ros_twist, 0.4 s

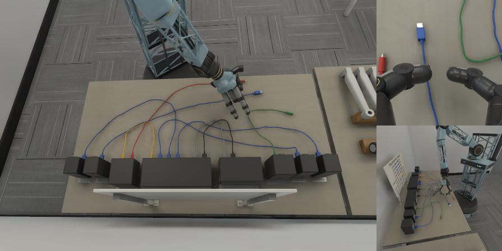R 639 60 67, 44 51 -74, 82 -57 10, 20, tips 0 -22 158, 30 125 157, 0 21 160, -30 124 157. Base. Camera 992 -383 976, -36 14 -92, 53 85 -7

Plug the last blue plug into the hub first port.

twist: {linear: {x: 0.017, y: 0.128, z: -0.026}, angular: {x: 0.01, y: 0.04, z: 0.29}}
gripper: {position: 0.020}
thumb: {thumb_x: 0.000, thumb_y: 0.000, thumb_z: 0.000}
index: {index_x: 0.000, index_y: 0.000, index_z: 0.000}
middle: {middle_x: 0.000, middle_y: 0.000, middle_z: 0.000}
ring: {ring_x: 0.000, ring_y: 0.000, ring_z: 0.000}
cmd_vel: {linear: {x: 0.000, y: 0.000}, angular: {z: 0.000}}
